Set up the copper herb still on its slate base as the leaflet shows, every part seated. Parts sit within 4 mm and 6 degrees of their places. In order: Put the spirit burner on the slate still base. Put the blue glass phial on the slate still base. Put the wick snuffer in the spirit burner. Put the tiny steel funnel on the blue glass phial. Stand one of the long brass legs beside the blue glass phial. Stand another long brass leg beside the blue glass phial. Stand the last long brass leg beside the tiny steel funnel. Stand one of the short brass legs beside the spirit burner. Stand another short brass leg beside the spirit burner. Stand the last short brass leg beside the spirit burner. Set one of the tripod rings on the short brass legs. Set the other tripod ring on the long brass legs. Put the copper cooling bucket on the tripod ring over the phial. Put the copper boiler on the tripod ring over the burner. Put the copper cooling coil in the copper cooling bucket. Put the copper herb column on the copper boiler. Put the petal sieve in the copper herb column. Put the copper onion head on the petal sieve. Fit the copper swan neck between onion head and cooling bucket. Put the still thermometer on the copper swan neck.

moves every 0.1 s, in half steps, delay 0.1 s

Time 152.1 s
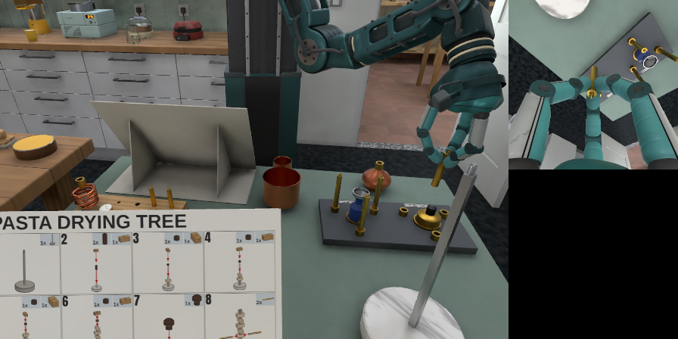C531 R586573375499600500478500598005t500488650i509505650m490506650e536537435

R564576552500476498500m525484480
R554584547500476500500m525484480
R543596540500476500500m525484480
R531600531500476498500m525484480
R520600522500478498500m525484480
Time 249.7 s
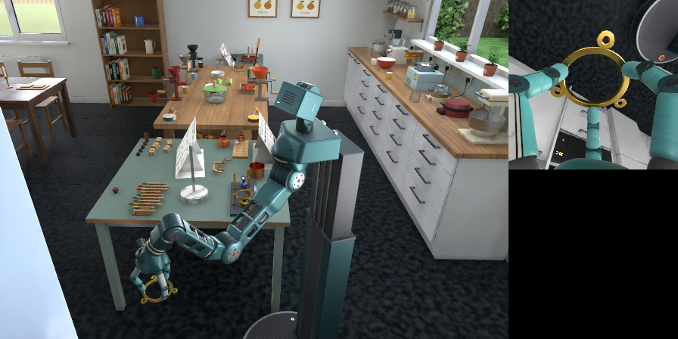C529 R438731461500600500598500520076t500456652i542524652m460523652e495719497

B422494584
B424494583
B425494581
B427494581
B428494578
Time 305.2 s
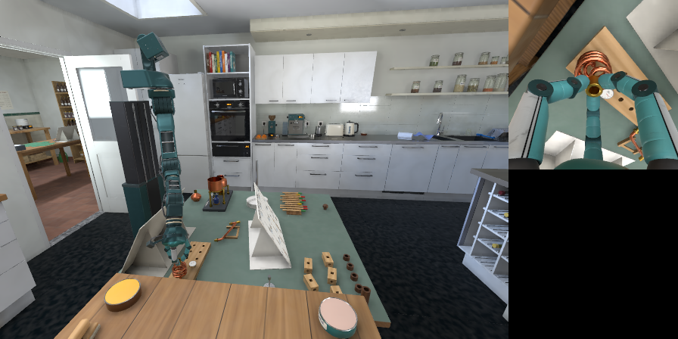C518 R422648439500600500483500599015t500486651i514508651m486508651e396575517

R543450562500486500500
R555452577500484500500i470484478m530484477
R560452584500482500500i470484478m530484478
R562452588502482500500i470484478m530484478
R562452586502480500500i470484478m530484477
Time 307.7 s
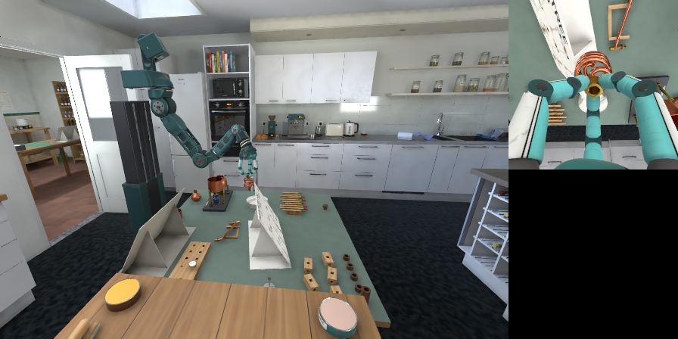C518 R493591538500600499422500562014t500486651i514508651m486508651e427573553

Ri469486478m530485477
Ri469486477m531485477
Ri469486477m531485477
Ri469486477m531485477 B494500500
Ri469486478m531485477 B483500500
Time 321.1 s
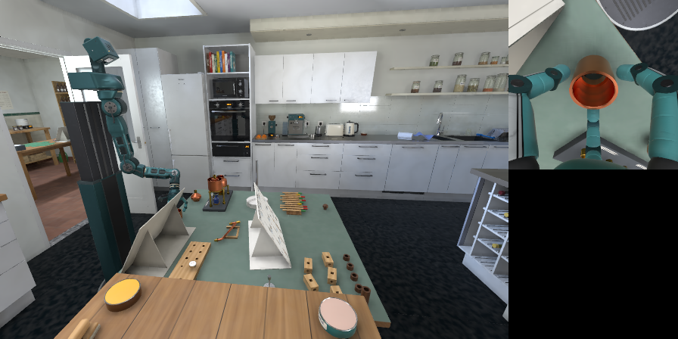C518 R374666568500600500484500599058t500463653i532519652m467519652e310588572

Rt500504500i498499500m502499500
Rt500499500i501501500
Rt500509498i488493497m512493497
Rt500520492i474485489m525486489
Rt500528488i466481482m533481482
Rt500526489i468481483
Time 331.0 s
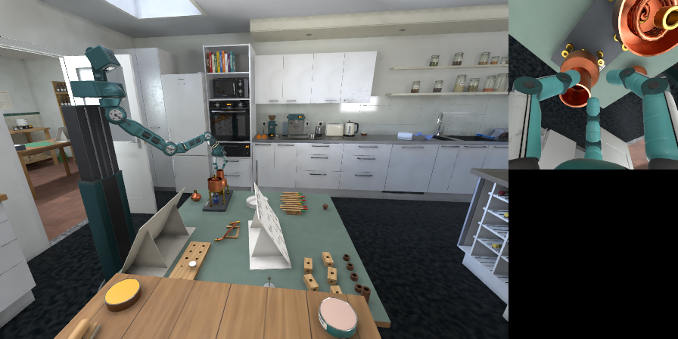C518 R435610631500600500400500491033t500474651i521512651m479512651e361570601

R509456394498534502500t500502501i498499501m501499501
R509456394498534502500t500509498i489494496m511494496
R511456395500532502500t500499501i499500500m501500500
R511456399500532502500t500499500i499500500m501500500
R510458403498530500500t500498501i504503502m496502502
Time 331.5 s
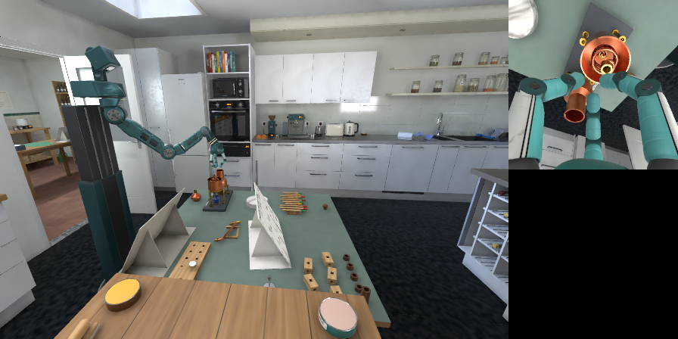C518 R437599605500600500402499520029t500475652i519511652m481511652e364571591

R508466422498524500500m498501501
R505478446498518500500
R501488472
hold
R500498498500500502500
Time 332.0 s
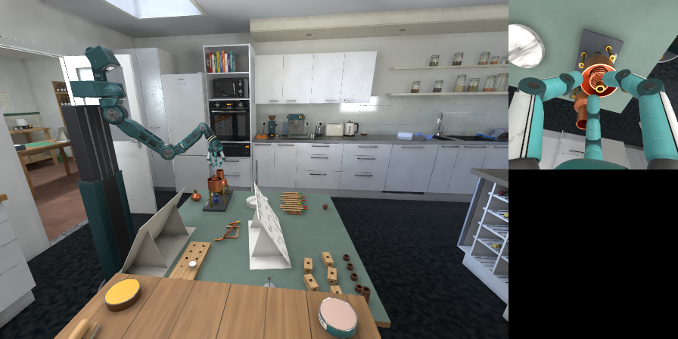C518 R438594595500600500405500530030t500476652i520511652m480512652e366570586

hold
hold
B500500502
B499500508
B498500516
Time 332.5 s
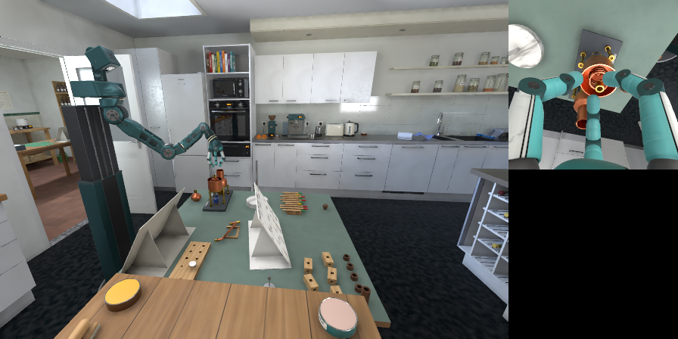C518 R438594596499600500404499529030t500476652i520511652m480512652e366570587

B497500524
R498500504 B496500531
B495500538
B494500545
R500500502 B493500552
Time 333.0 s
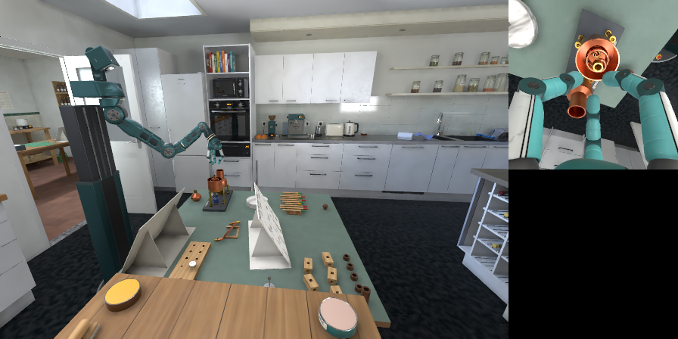C518 R432594614499600500402499519030t500476652i520511652m480512652e362570596

B493500558
B492500563
B491499568
B490499574
R498498500 B490499578
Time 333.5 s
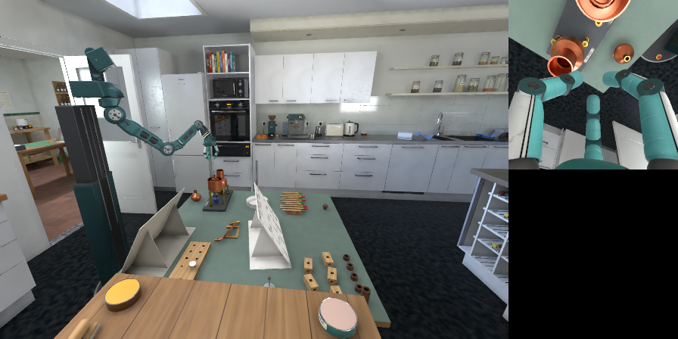C518 R412595650499600499400499493030t500476652i520511652m480512652e351570614

B490499581
B489499584
R500500500 B489499587
B488499588
R498500500 B488499589
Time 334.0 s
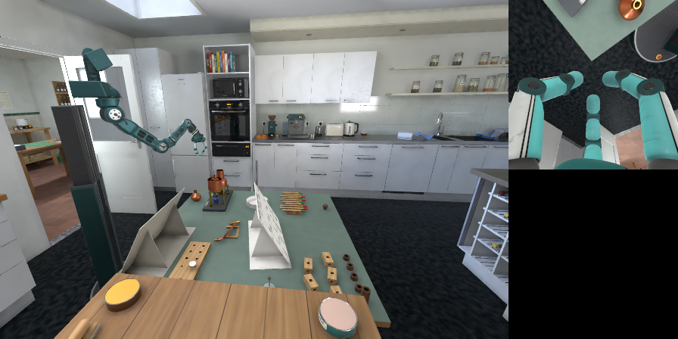C518 R378595685499600499407499464030t500476652i520511652m480512652e331570631

B488499590
B489499590
B489499589
B489499587
B489499585
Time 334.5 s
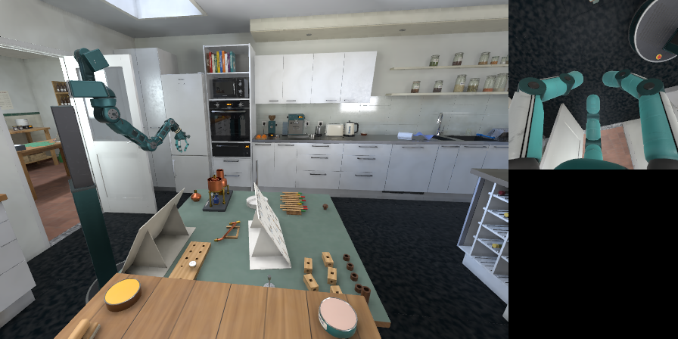C518 R338595707500600499421499439030t500476652i520511652m480512652e305570643

B489499582
B490499579
B491499575
B491499569
B491499564
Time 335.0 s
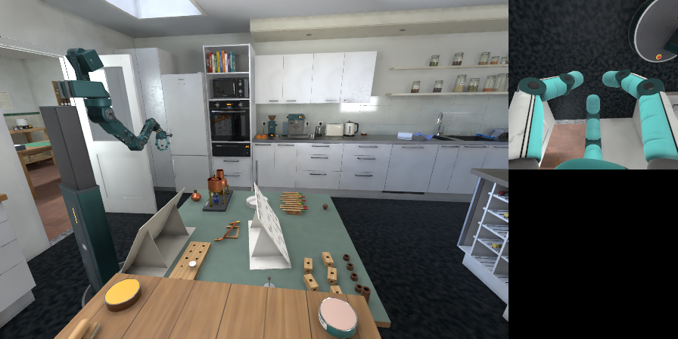C518 R291595716500600499442499418030t500476652i520511652m480512652e280570646

B492499559
R502498498 B494499553
B494499546
B495499539
B496499532
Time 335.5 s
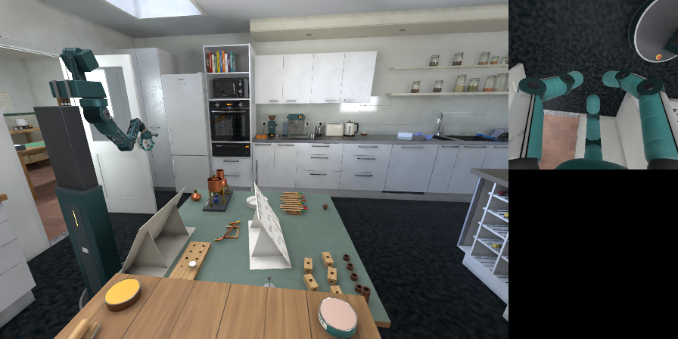C518 R266594716500600499456499410030t500476652i520511652m480512652e264570644

R502500500 B497499525
B498499518
R504500500 B499500510
B502500505
B509500507
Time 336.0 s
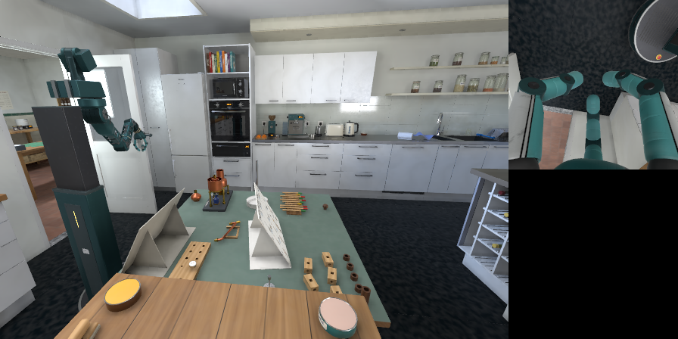C518 R257594715500600499461500408030t500476652i520511652m480512652e259570643

B521500515
B533500525
R499506510 B544501534
B553502541
R497504506 B561503546
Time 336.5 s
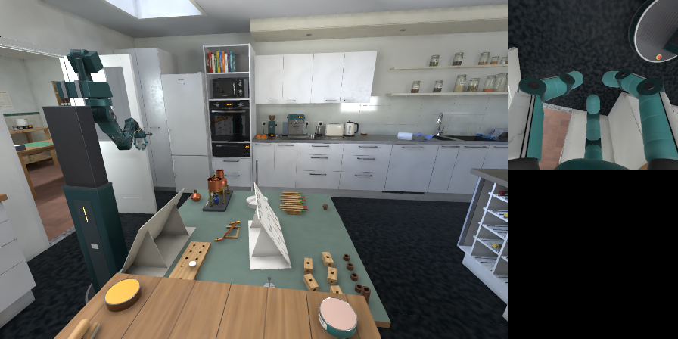C518 R249594730500600499469499405030t500476652i520511652m480512652e257570659

B566503548
B570503550
B571503550
B569504550
B566504548
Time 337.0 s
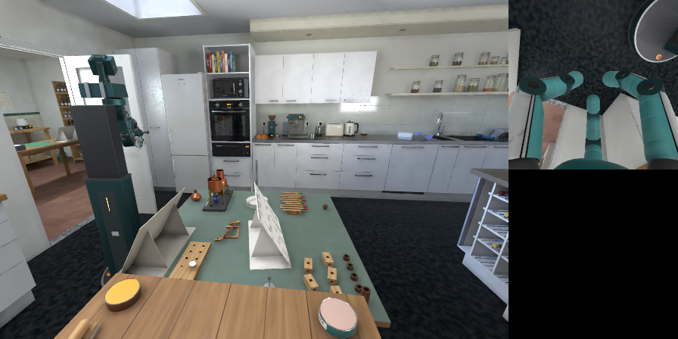C518 R226595760500600499485499401030t500476652i520511652m480512652e246570691

B560503542
B552502535
B542502529
B532502522
R503496494 B520501513
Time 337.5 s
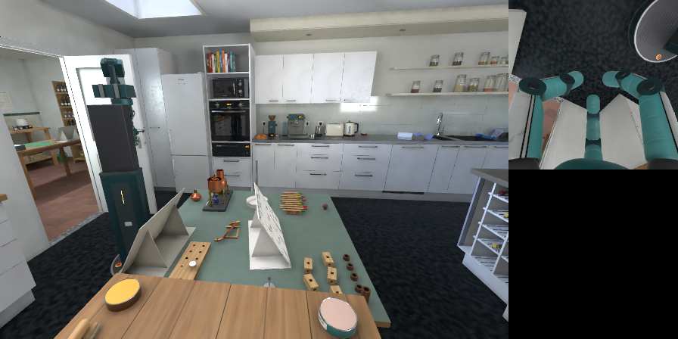C518 R207595778501600499498499400030t500476652i520511652m480512652e235570712

B509501503
B504501496
R503496494 B507501491
R502498498 B513501487
B519501481
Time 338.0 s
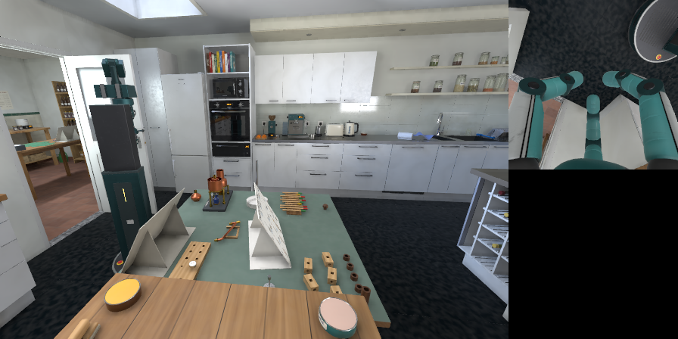C518 R208594783500600500497500400030t500476652i520511652m480512652e236570717

B524500475
R501504508 B529500469
B534500464
B539499459
B543499453
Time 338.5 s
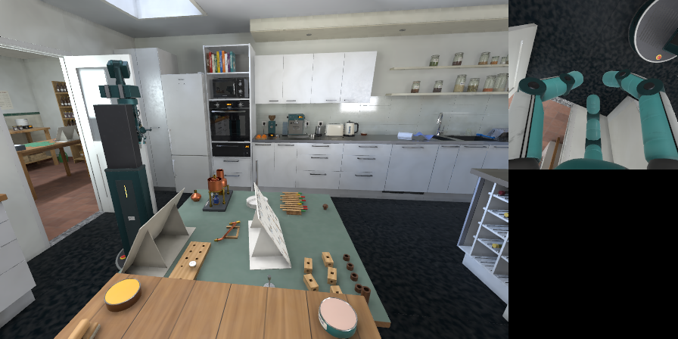C518 R224594807500600500486500401030t500476652i520511652m480512652e242570735

B548498449
R501502504 B552498446
R503502504 B557497441
B560496438
B564496434
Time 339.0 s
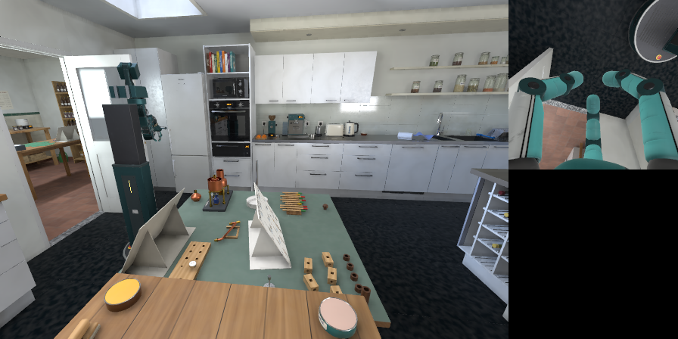C518 R251594837500600499469499405030t500476652i520511652m480512652e260570766

B567495433
B570495431
B572494429
B574494429
B576494427
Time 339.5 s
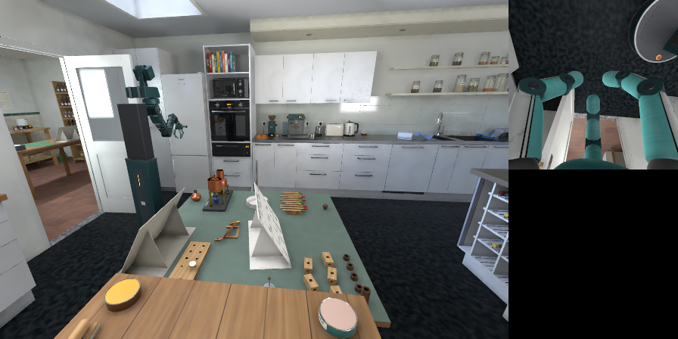C518 R306594875500600499444499417030t500476652i520511652m480512652e290570800

B578494427
B579494425
B579494425
B579494425
B580494424
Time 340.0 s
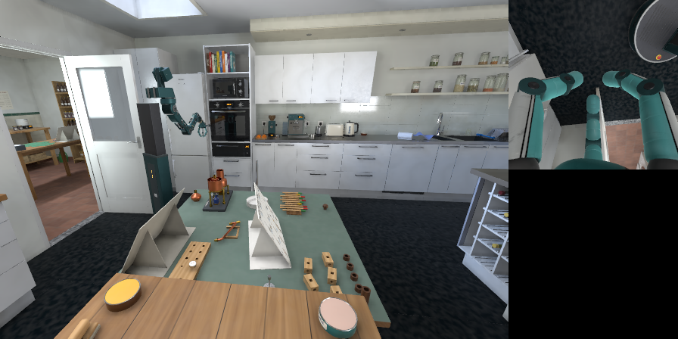C518 R362595895500600499426499433030t500476652i520511652m480512652e333570829

B579494425
B579494425
B577494426
B576494428
B574494431
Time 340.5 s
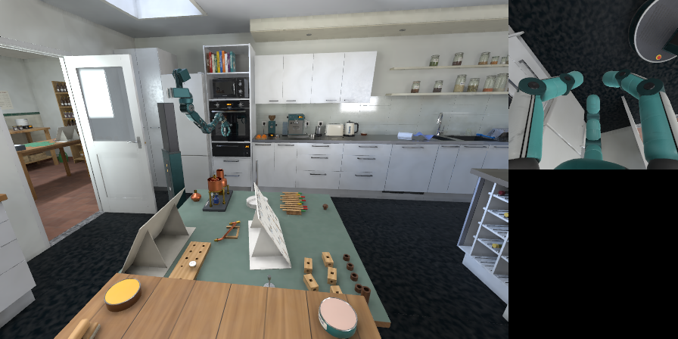C518 R427595901499600499411499455030t500476652i520511652m480512652e382570845

B572495433
B569495435
B567495437
B563495440
B560496445
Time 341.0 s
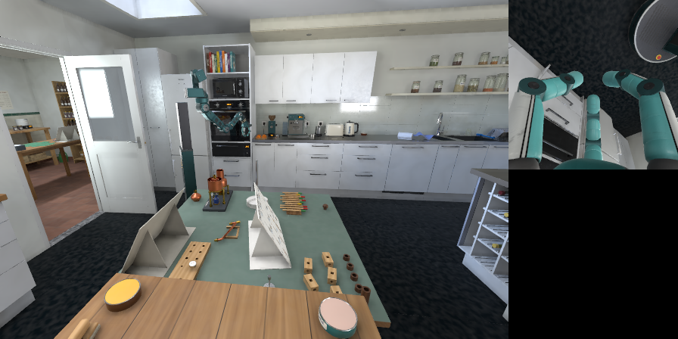C518 R485595892499600499402499478030t500476652i520511652m480512652e427570848

B556496449
B552497453
B548497458
R496498500 B543498464
B539498467
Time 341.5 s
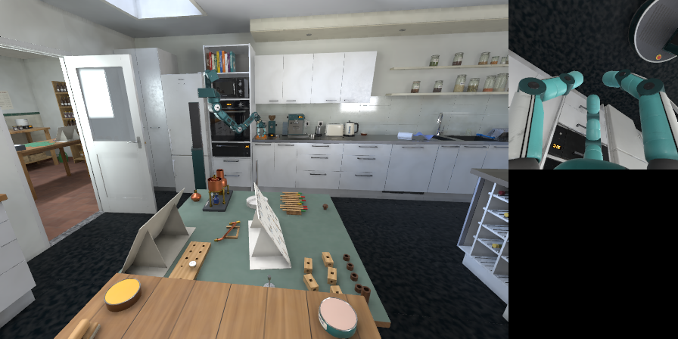C518 R528595874499600500400499497030t500476652i520511652m480512652e461570843

B534498472
B529499477
B523499484
R496498501 B518499488
B513499491
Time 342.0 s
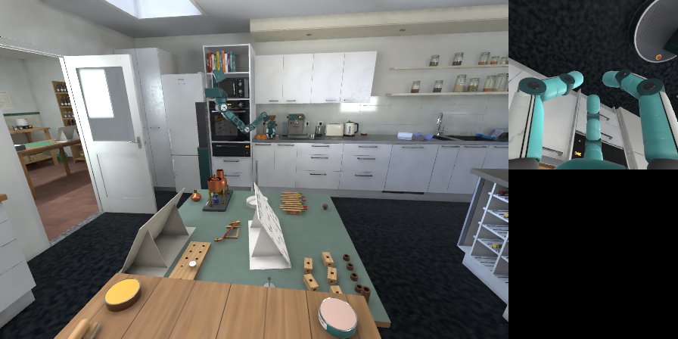C518 R545595864499600500400499505030t500476652i520511652m480512652e478570838

B508500495
hold
B503500498
B506499496
B512499495
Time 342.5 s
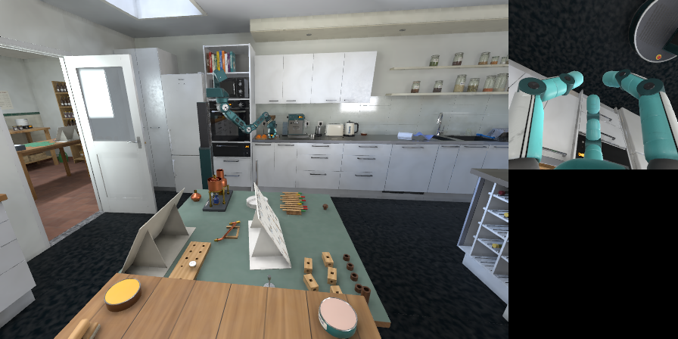C518 R548594863500600500400500506030t500476652i520511652m480512652e481570837

B516499496
B521500497
B526500497
B530500496
B534500496
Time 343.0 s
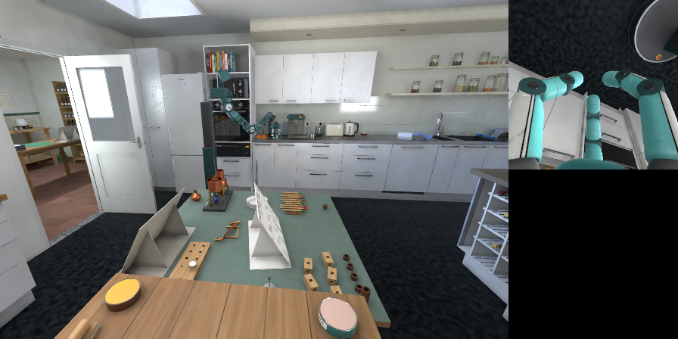C518 R563594859499600500400499510030t500476652i520511652m480512652e494570836

B538500496
B543500494
R504502500 B546500492
B550500491
B554500490
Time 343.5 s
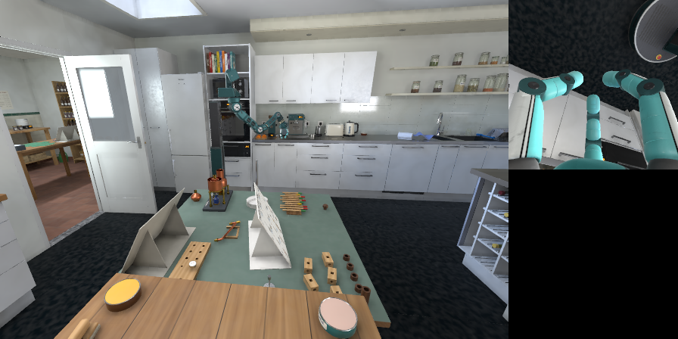C518 R586594854499600500401499513030t500476652i520511652m480512652e517570833

B558500488
B561500486
B563500484
B566500482
B569500481
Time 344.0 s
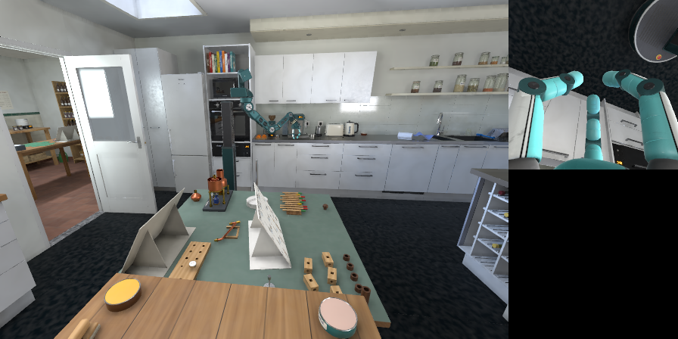C518 R623594844499600500402499519030t500476652i520511652m480512652e549570828

B571500480
B573499478
B575499477
B577499477
B578499478
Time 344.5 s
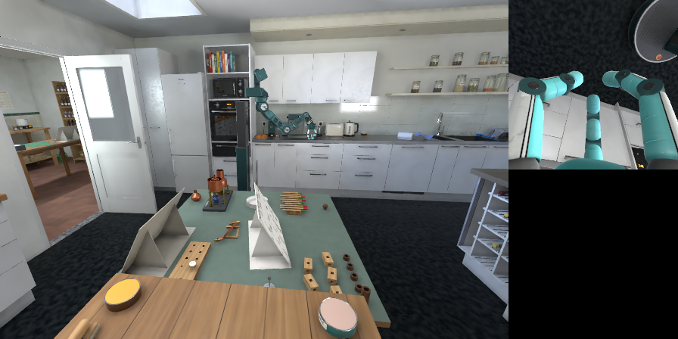C518 R664594829499600500404499527030t500476652i520511652m480512652e588570819

R500500498 B579499476
B580499477
B580499476
B581498476
B580498476
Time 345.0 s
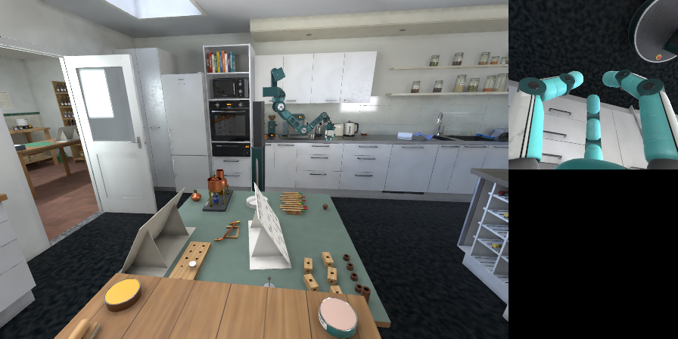C518 R701594812499600500406499534030t500476652i520511652m480512652e630570806

B581498477
B580499478
B579499478
B577498478
B576498477
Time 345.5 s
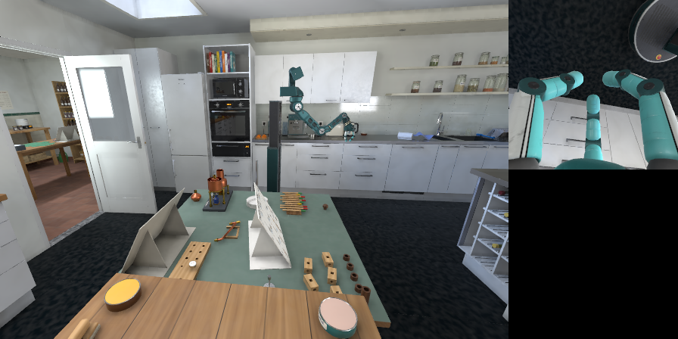C518 R745595787499600500409499542030t500476652i520511652m480512652e669570789

B575498479
B573499481
B571499481
B569499481
B566499480
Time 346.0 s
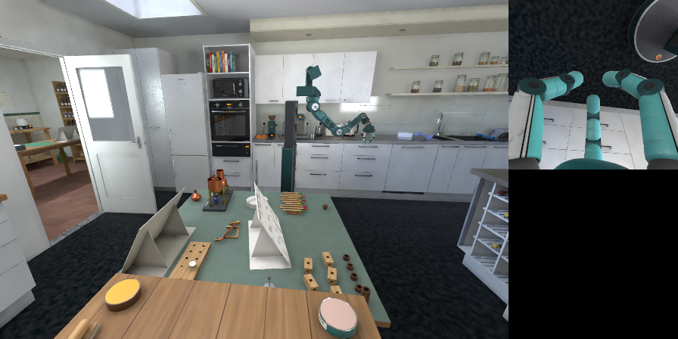C518 R777595767499600500412499548030t500476652i520511652m480512652e705570772

B563499482
B560499483
B557499484
B553499485
B549499486
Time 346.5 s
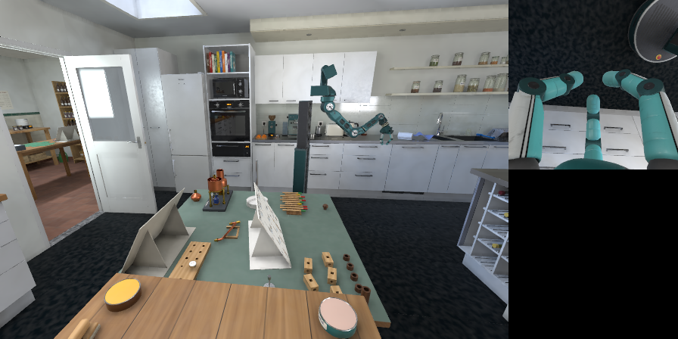C518 R804595746499600500415499553030t500476652i520511652m480512652e732570755

B546499487
R498498502 B542499489
B538499490
B534499492
B530500493
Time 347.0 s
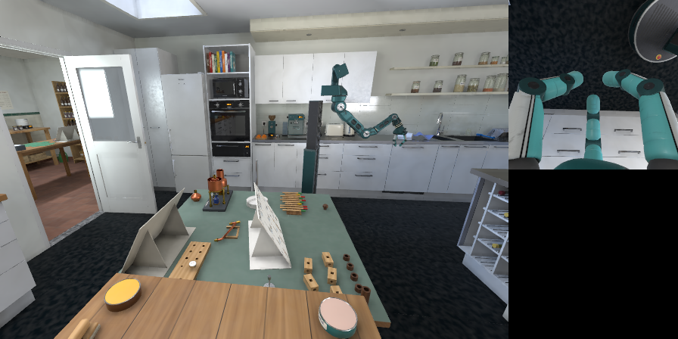C518 R823595729499600500418499557030t500476652i520511652m480512652e751570743

B525500495
B520500494
B515500494
B511500496
B506500497
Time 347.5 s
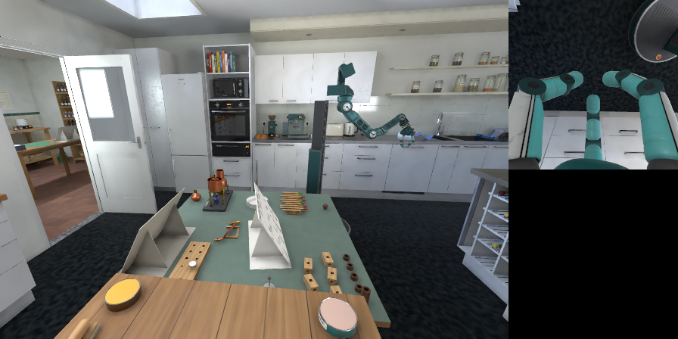C518 R830595724499600500418499558030t500476652i520511652m480512652e759570737

B503500498
B503500496
B506500492
B510500487
B514499482
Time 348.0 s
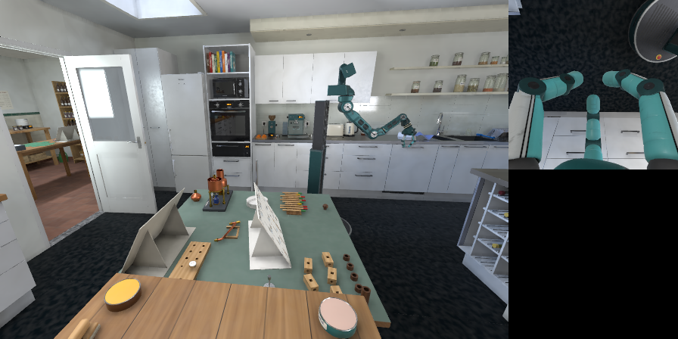C518 R832594718499600500420500560030t500476652i520511652m480512652e762570734

B518499478
R502502496 B521499475
B525499472
B528499466
B532499462
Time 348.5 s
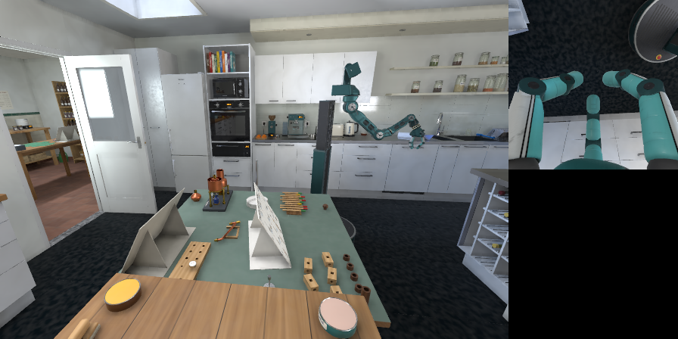C518 R838594699499600500426499567030t500476652i520511652m480512652e769570720

R500502496 B536498458
B539498453
B542498449
B545498446
B549497441
